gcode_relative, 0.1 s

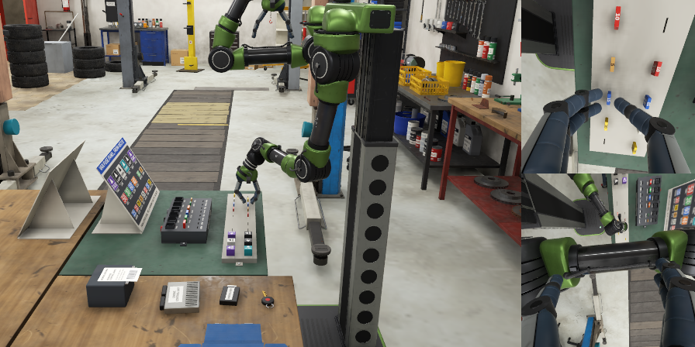R 258 -224 1500, 0 0 -100, 100 0 0, 126, tips 0 -75 146, 12 74 147, -12 74 147. L 349 -160 827, -5 0 -100, 100 0 -5, 16, tips 0 17 146, 12 -16 147, -12 -16 147. Base. Camera 358 1816 1647, -3 -94 -33, -100 2 2

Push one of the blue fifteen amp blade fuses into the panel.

T2 G91 G1 X0.0 Y0.3 Z-0.5 A0.0 B0.0 C0.0 S15.7
